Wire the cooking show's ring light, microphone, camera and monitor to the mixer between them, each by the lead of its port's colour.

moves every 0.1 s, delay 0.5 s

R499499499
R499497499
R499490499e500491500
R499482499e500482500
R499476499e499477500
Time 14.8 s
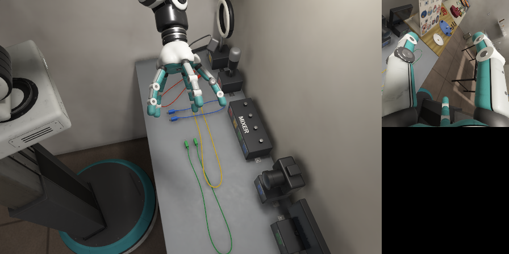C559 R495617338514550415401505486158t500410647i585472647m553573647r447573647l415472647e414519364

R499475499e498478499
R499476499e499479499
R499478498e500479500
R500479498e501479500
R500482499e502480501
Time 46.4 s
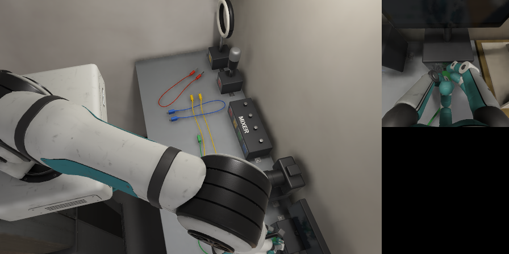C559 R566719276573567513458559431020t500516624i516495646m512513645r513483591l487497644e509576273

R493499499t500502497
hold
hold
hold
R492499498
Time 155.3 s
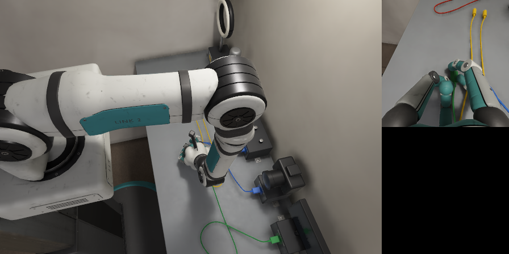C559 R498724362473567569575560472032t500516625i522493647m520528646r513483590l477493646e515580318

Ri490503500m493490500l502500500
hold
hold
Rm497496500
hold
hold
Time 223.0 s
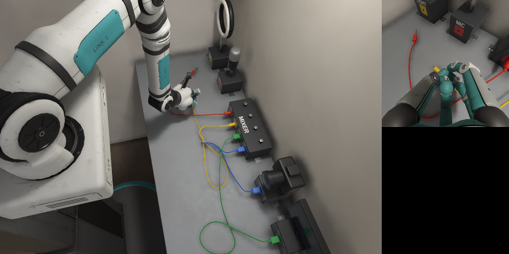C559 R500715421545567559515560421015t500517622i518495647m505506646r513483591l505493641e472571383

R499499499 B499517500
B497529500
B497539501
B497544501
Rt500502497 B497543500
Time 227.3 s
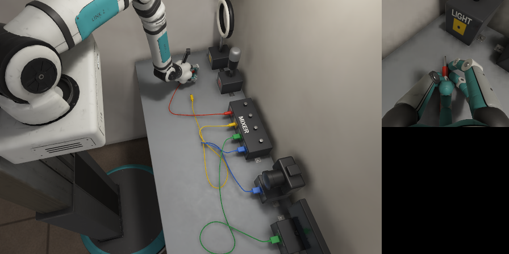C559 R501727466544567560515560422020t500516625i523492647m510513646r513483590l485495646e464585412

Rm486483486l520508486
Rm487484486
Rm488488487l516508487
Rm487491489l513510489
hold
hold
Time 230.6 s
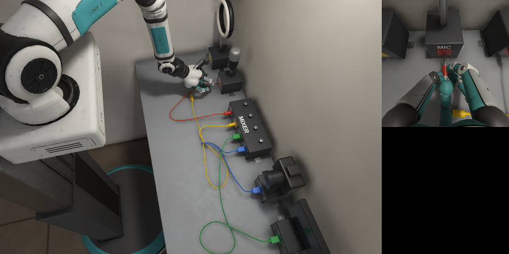C559 R519720440570570514456557431017t500517624i515495647m508509645r513483591l489495645e464576412

R505499500
R506499500
R507498501
R506498501
R505497500
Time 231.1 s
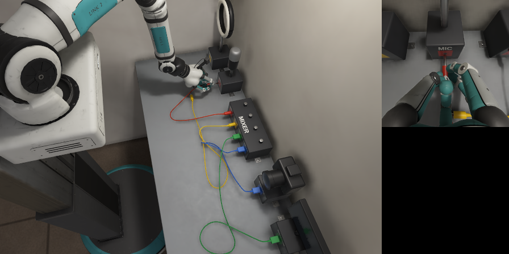C559 R520720441570570514456557431017t500517624i515495647m508509645r513483591l489495645e464576412

R506497500501500500500
R506497501
R506498501
R504498501
hold
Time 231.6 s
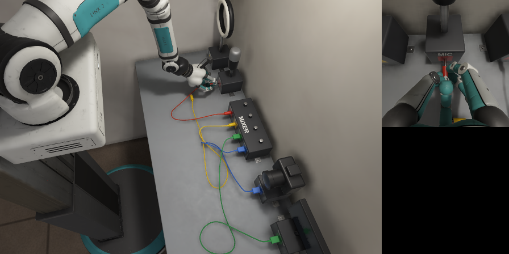C559 R524720442570570514456557431018t500516624i515495647m508509645r513483591l489495645e466577411

hold
R502498500t500502497i504498500m506509500l490497500
hold
Rm507508500l490496500
Rm506507500l490496500
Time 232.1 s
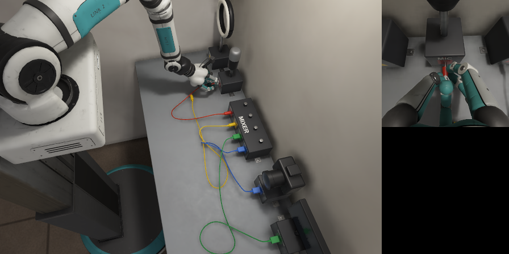C559 R525719442569571514455557431018t500517624i515495647m507510645r513483591l488496645e467577410

Ri501500500m501501501l498499501
Rm499498502l501500502
Rl504501502
hold
hold
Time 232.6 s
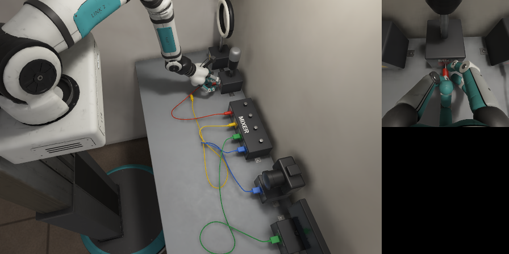C559 R526719442570570514456558431024t500517624i519494647m513518644r513483591l479494644e467577410

R494500497500500499500t500503497m499499500
R489502495500499498500t500503497
R487503494501498498500
R488503495501498498500l501500501
R492501497
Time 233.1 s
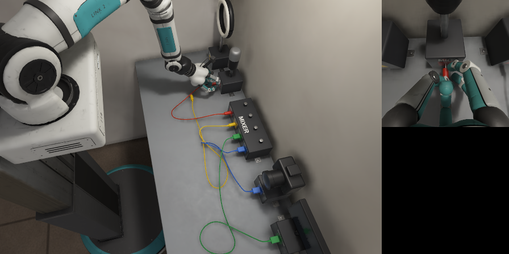C559 R526719442570570514456558431024t500516624i519494647m513517646r513483590l480493646e467577410

hold
R499499498
hold
Ri498501500m494491500l510503500
hold
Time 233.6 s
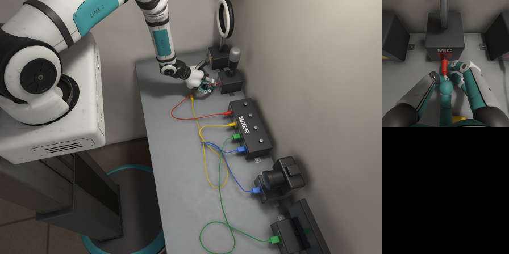C559 R521721441571568516459559431023t500517624i519494647m512517646r513483591l480493647e465578412

Rm494491500l511504499
Rm495493498l508503497
Rl505502498
Rm497497498l505502497
Rm496495497l508503495
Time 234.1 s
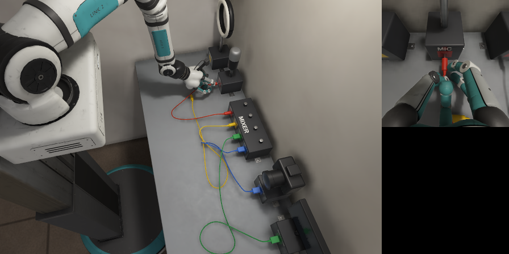C559 R521721441571568516459559431021t500516625i519494647m510514647r513483590l484495648e465578412

Rm494493496l511503494
Rm493492495l513504492
Rm491490494l515505491
Rm490490493l516506490
Ri499500499m489489491l518507489
hold
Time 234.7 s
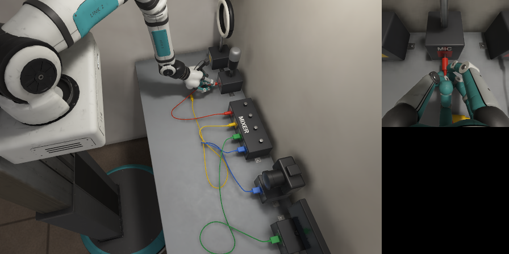C559 R521721441571568516459559431015t500516624i518494647m505507646r513483591l491497647e465578412

hold
R502497500
R504496500
R507495500
R509495501m498497496l503500497
R511495502m500497496l504499496
R512495503m501495496l505496496
R511495503m501490494l511494493
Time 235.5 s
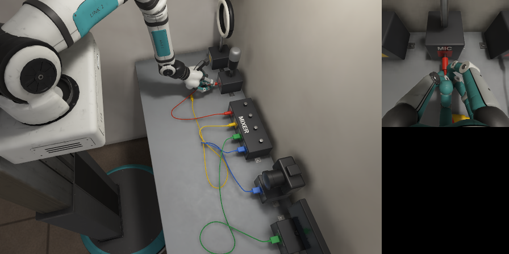C559 R521721441571568516459559431014t500517624i518494646m505506647r513483591l493497647e465578412

R512494503m501486494l517491492
Rm502481494l522490491
hold
hold
R513494504m501496499l508498497
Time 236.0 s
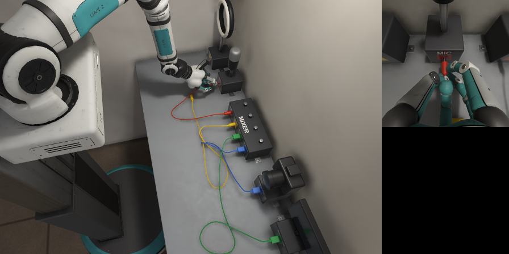C559 R523720441571569516459559430016t500517624i517494646m503510646r513483590l488501647e466578411

Rm501493498l512496495
R515494505m502490496l517495492
R515495505m504484494l523490490
R518494505m505479492l523491489
R521493506m503477490l524491488
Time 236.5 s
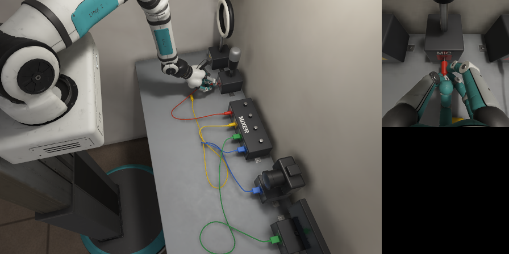C559 R523720441570570516458558430015t500516624i517494646m503508646r513483591l489500647e467577411

hold
hold
R523492508
R525491508
R525491508
